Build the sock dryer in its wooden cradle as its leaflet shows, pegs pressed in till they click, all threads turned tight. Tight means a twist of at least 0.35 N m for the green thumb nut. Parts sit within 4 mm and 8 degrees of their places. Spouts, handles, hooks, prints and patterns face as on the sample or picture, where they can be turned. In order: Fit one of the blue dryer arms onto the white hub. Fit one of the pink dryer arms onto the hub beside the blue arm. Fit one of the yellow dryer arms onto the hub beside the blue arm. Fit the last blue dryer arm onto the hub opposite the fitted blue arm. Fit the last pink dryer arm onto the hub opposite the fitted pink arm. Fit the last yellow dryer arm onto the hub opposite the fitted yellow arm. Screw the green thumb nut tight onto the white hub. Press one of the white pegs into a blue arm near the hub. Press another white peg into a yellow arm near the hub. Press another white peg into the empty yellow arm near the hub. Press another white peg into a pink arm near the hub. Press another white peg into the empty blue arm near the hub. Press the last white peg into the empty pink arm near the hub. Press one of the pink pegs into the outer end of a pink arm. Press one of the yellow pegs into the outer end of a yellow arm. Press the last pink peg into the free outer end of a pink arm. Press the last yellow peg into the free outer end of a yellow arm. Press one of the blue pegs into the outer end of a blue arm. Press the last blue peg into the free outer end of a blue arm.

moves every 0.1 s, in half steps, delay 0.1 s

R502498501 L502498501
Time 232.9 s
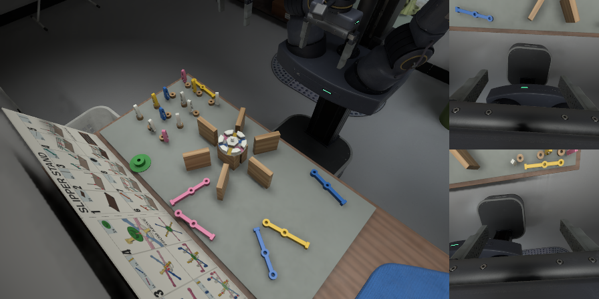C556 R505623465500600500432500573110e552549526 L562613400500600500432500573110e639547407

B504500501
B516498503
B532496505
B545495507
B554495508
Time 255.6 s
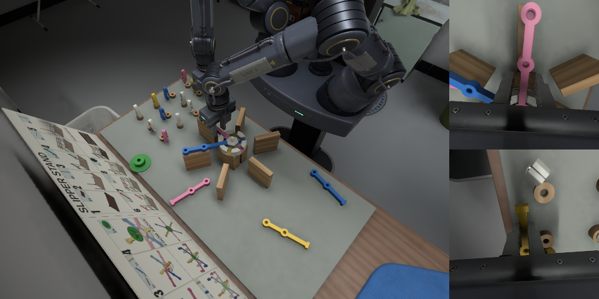C556 R479701458500600500427500431010e482565472 L491678388498600502574500568030e554574371

R503488499 L503488499
R503468499 L503470499
R502438501 L509444497500492500500
R502408501500498500500 L521416492500476500500
R503382497500490500500 L542412480500454500500
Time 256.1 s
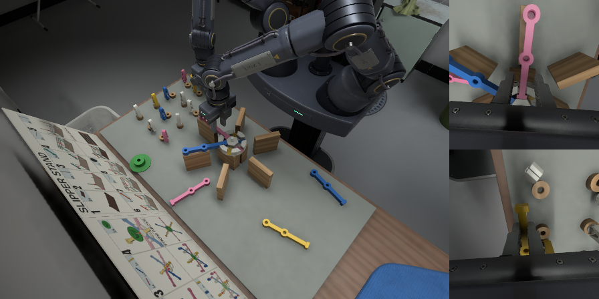C556 R478689457500600500428500431010e492558485 L493668387498600502568500573030e560569372

R507372492500482500500 L567436467501436498500
R507366479500472500500 L584464456503424499500
R510370463501462498500 L591486454503420499500
R513394433501450498500 L591502454501420496500
R519438401500440500500 L588514455501424496500
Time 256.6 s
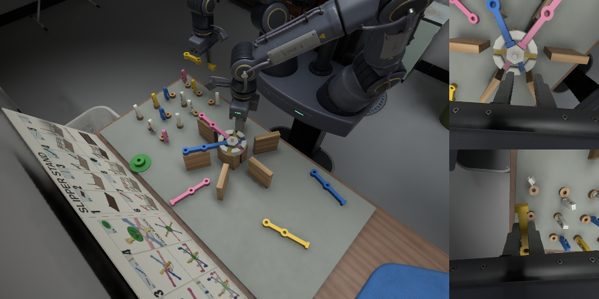C556 R481657450500600500450500414010e518549498 L513659377498600502510498599030e579557373

R523470375500428500500 L589520453501422498500
R528488366500424500500 L589524453501420498500
R529494364498424499500 L590526455501420498500
R528496366498424499500 L590530455501420498500
R528498366498422499500 L590532455499420497500
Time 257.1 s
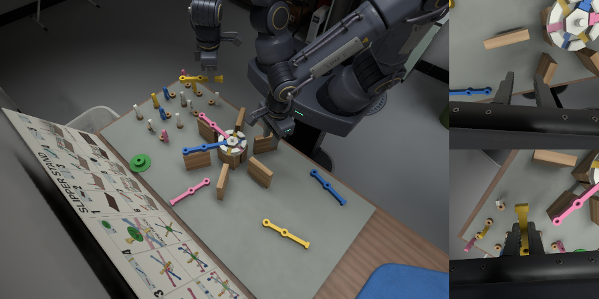C556 R487653416500600501514501401010e498554482 L536666365498600502442498582030e592552374

R528500366498422499500 L588534455499422497500
R528504366498424499500 L588534455501422498500
R528510368498426499500 L588536455501422498500
R528520368500424500500 L590538455501420498500
R525534371499426502500 L587540457499420497500
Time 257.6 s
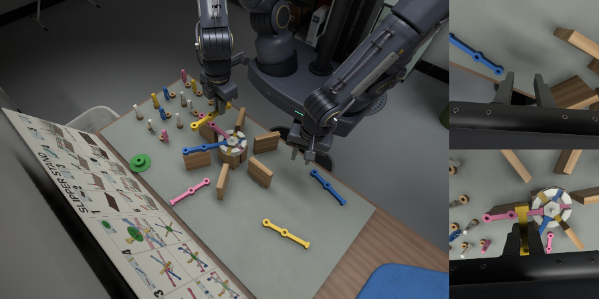C556 R495655382501600501574500433010e485567453 L558675354499600501403499524030e598551373

R521550389497434501500 L587544457499422497500
R517566415498446499500 L585546458499424497500
R511570447498462499500 L580550461500426500500
R503558478497480501500 L568554465498434499500
R499538496497492501500 L554554475498448499500
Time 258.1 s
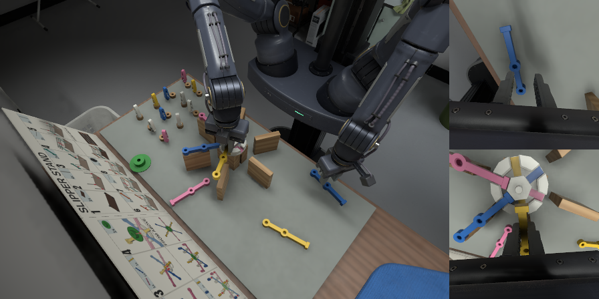C556 R499671362500600501595500470010e482582432 L580689343499600501410500457030e596556364

R499514502 L529544488498470499500
L514530496500484500500
hold
L499502502
hold
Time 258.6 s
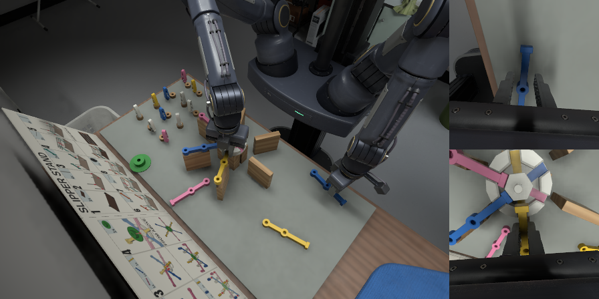C556 R499673362500600501595500470010e482583431 L584695341499600500417500444030e594561358

hold
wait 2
R499498504 L499498504
L497498503
R499500504
hold
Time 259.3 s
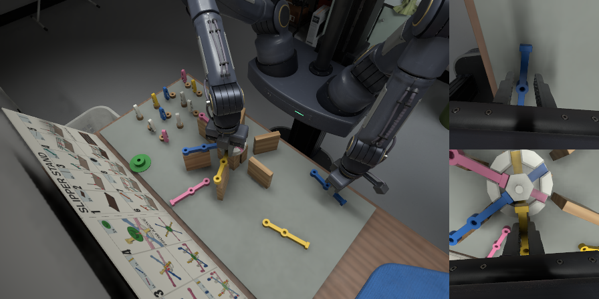C556 R499673362500600500595500470010e482583432 L583695341499600500417500444030e593561358

L501498503
L501500503
R501500504 L503508503
R503504505500498500500 L503518505499500497500
R501510503 L503524503
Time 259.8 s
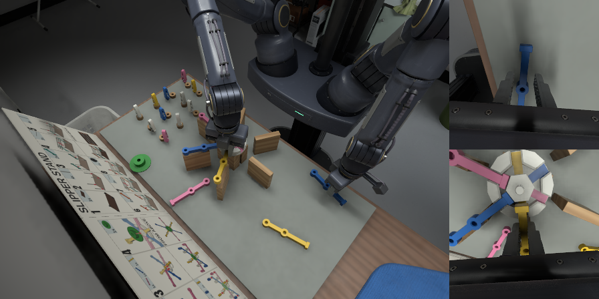C556 R499673362500600501596500471010e482583432 L584697341500600500417500444030e591562356

R499514502 L501522503
R499516502 L501514503
R501516504500502500500
R501512504
R499508502
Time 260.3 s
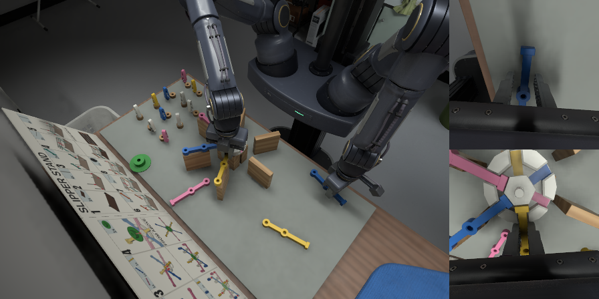C556 R499677362500600501595500470010e481585431 L584701342501600500417500444030e589565354

R499504502
hold
hold
R501500503501500498520 L500498500500500500470
hold
hold
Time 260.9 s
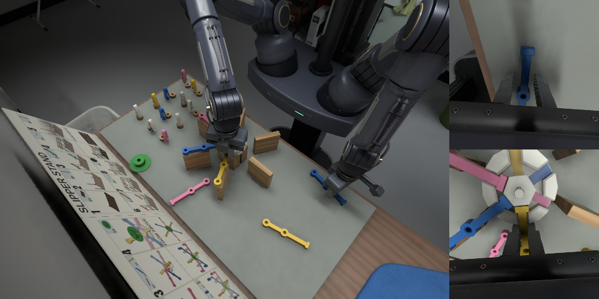C556 R499678362500600500595500470013e481585431 L584701341501600500417501444030e589565354

hold
hold
R499498502
hold
hold
R501488503 L499488502
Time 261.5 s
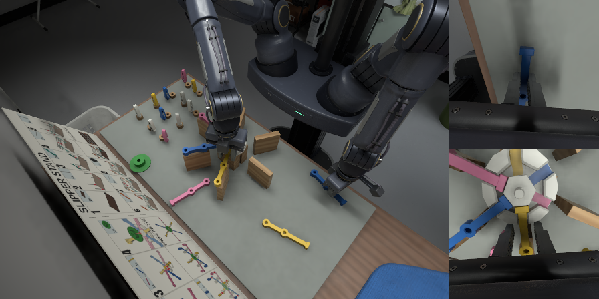C556 R499678362501600500595500470030e481585431 L584701341501600500417501444010e589565354

R499472502500502500500 L499470504500504500500
R492446498499508502500 L486448512500518500500
R480424489500516500500 L460432527500540500500
R456432473500526500500 L436428542500560500500
R428474456500536500500 L420434552500572500500e518464556
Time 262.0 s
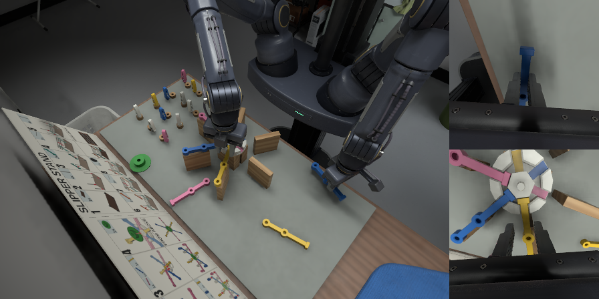C556 R496666360500600500593500463030e483581433 L578689345500600500408500461010e593555367

R409522443500544500500 L411442555500578500500e514476542
R409556443500544500500 L409452555502578501500e503486530
R416574448499542502500 L410458557502578501500e493492521
R420584449499542502500 L408458558501580503500
R432586457499536502500 L408462558499578502500
